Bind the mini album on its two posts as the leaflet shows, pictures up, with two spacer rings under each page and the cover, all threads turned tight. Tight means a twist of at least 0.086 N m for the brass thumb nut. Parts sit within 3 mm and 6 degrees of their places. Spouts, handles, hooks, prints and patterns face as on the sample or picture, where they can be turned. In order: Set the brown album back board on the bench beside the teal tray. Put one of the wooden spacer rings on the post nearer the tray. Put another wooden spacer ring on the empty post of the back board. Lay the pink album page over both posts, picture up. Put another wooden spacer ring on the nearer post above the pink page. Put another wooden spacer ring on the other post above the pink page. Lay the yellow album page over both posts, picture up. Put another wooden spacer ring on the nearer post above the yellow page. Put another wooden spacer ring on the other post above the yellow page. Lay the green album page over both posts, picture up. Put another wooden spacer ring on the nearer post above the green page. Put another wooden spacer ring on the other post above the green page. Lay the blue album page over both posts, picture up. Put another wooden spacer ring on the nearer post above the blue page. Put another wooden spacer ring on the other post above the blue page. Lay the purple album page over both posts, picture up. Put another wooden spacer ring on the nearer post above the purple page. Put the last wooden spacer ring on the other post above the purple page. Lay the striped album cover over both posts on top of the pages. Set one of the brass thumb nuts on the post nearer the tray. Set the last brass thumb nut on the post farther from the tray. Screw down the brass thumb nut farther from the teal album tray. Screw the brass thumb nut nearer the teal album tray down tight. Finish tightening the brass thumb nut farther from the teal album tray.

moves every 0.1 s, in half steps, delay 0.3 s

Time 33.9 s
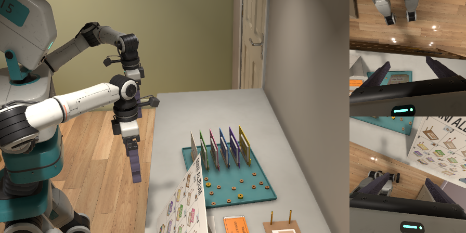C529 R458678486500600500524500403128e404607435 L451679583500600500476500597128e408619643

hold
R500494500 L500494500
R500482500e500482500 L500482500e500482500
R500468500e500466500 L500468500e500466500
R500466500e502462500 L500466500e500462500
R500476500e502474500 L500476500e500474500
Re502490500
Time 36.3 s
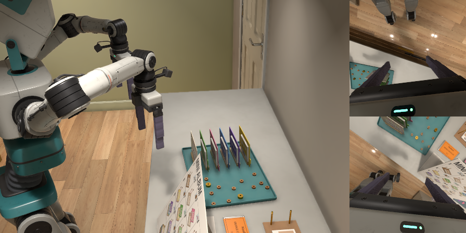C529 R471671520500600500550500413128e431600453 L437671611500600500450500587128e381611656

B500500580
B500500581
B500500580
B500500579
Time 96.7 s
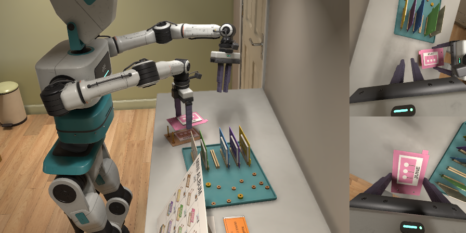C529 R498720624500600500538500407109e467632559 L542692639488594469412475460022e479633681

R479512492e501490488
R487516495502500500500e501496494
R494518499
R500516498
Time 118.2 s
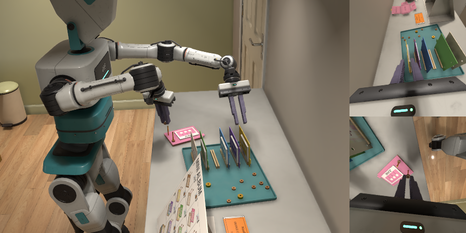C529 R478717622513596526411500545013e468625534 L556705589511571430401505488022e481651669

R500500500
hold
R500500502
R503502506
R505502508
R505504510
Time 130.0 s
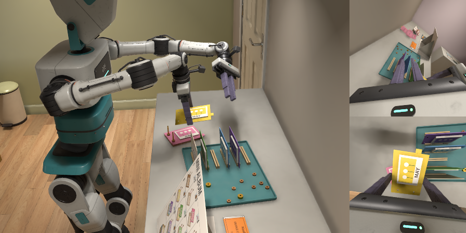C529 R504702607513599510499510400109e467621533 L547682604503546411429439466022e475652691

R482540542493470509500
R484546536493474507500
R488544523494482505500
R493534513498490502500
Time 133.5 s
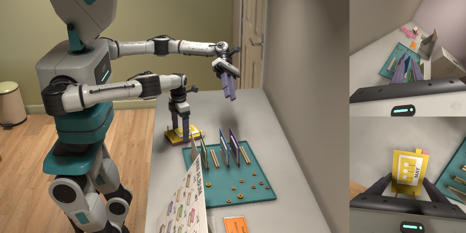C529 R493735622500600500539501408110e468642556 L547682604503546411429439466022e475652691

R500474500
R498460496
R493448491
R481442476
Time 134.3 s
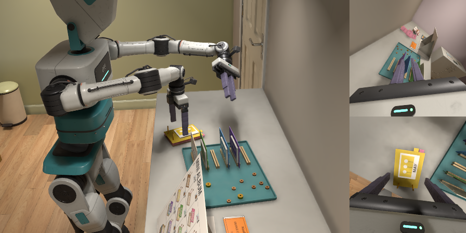C529 R491723620500600500539500408123e469634551 L547682604503546411429439466022e475652691

R484514411e492488422
R490520423
R495518438
R495514458
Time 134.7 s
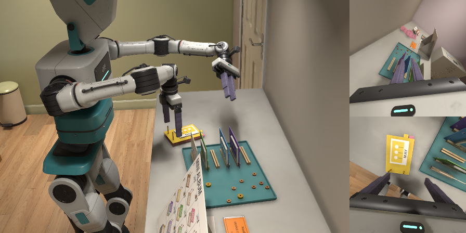C529 R485717603500600501539501408123e469627533 L547682604503546411429439466022e475652691

R495508472
hold
R500500496
hold
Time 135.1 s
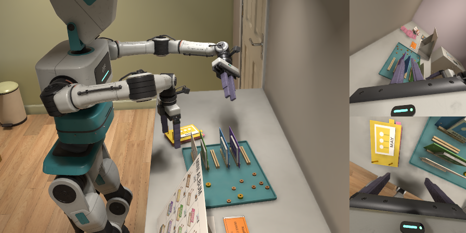C529 R483721589500600501539501408123e467627521 L547682604503546411429439466022e475652691

hold
B500500503
B500500513
B500500527
R500500502 L500500504 B500500541
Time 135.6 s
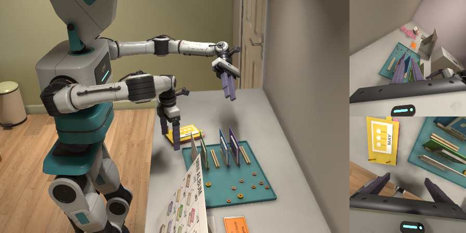C529 R483721588500600500539501408123e466627519 L547682604503546411429439466022e475652691

B500500553
R500500502 L500500504 B500500562
R500500502 B500500568
R500500502 B500500571
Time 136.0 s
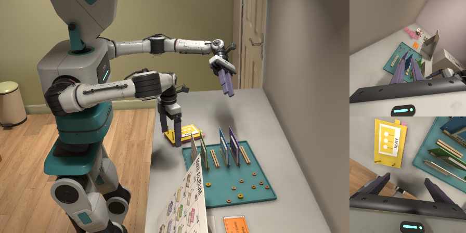C529 R484721595500600500546501411123e472627526 L546682616510546412432439460022e468652697

B500500572
B500500570
B500500565
B500500557
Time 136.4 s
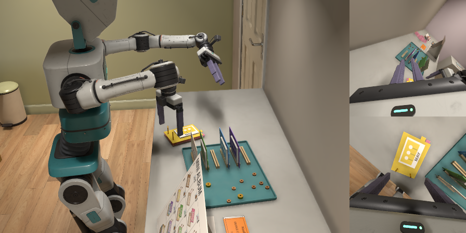C529 R482721615499600500563501422123e485627545 L540682649528546416441439447022e446652712

B500500546
R501500498 B500500533
L502500496 B500500520
hold
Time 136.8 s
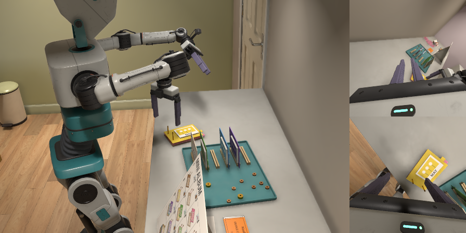C529 R477721634499600500577500436123e494627566 L527682679544546423453439437022e422652722

R501500498 L502500496
hold
hold
hold
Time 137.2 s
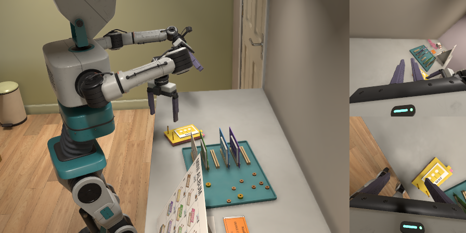C529 R475721640500600500581500442123e496627573 L521682688549546426457438434022e414652724

L500500500 E496500
E477500
E446498
E413497
E389496
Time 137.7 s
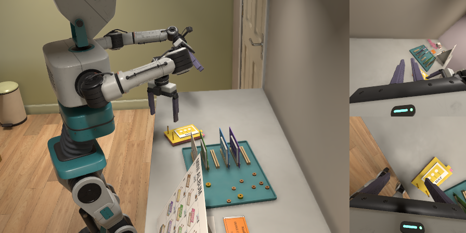C529 R475721640499600500581501442123e496627573 L521682687549546426457439434022e414652724

E383496
E394496
E423497
hold
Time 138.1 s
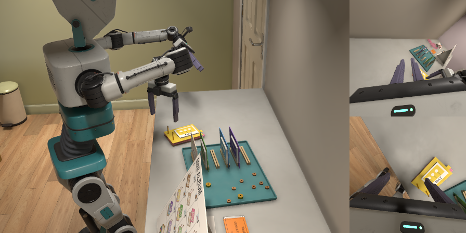C529 R475721640499600500581501442123e496627573 L521682687549546426457439434022e414652724

hold
hold
hold
hold
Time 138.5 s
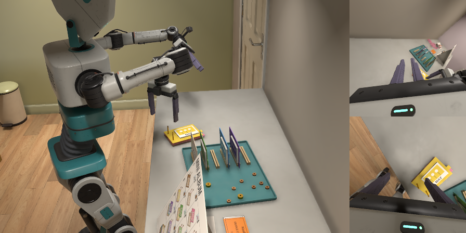C529 R475721640499600500581501442123e496627573 L521682687549546426457439434022e414652724

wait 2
R508488500500502500460
R522474498500504500460
R543460492500508500460
R563454486500512500460
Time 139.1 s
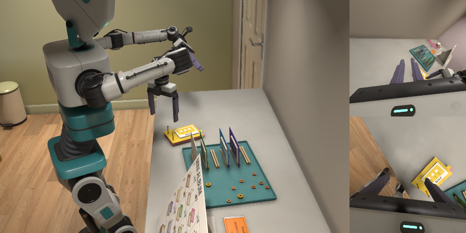C529 R475721640499600500581501442123e496627573 L521682687549546426457439434022e414652724

R582454481500516500460
R590454474500518500460
R593458467500520500460
R593464461500520500460
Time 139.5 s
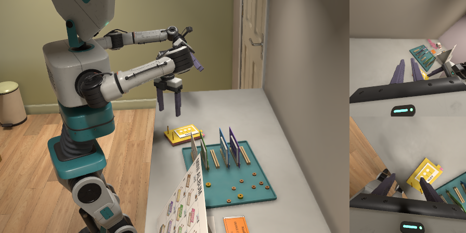C529 R484713638500600500578501437083e497624567 L521682687549546426457439434022e414652724

R593470455498522499464e500490463
R592474451498522499500e500494463
R590480445499522498500e502500462
R586486438500524500500e500498463
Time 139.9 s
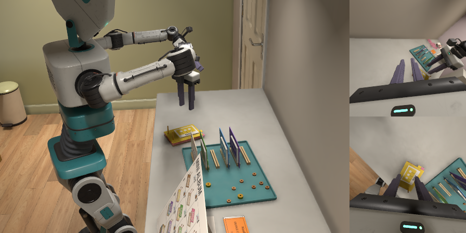C529 R504704631499600501568501426043e498622557 L521682687549546426457439434022e414652724

R583490433500524500500e500502463
R580494430499524498500
R576502424499524498500
R573508419498524499500
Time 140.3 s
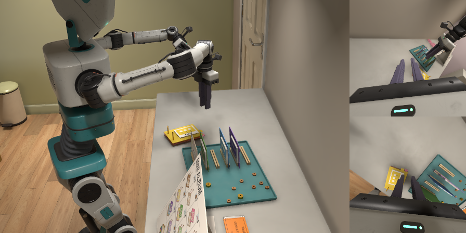C529 R524700619499600500554501416024e498622549 L521682687549546426457439434022e414652724

R565514415498524499500
R560518412499524498500
R555522409500524500500
R549528409500522500500e494514464
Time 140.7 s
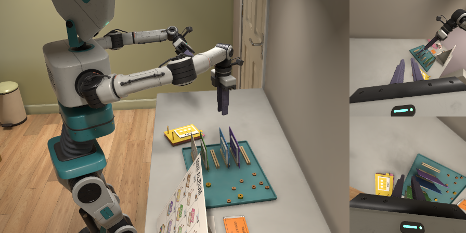C529 R541699602499600500537500407024e499624541 L521682687549546426457439434022e414652724

R543534409499522498500e494514464
R538538408499522498500e494518464
R532546408499520498500
R526550409499518498500
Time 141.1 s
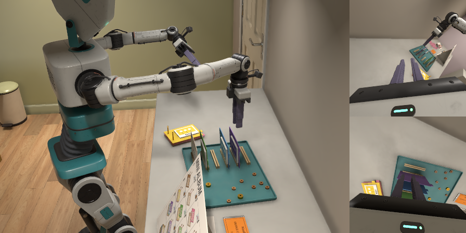C529 R553705583499600500520501402024e498628533 L521682687549546426457439434022e414652724

R519556413500518500500
R514562417498516501500
R510562433498512501500
R505558453499508498500
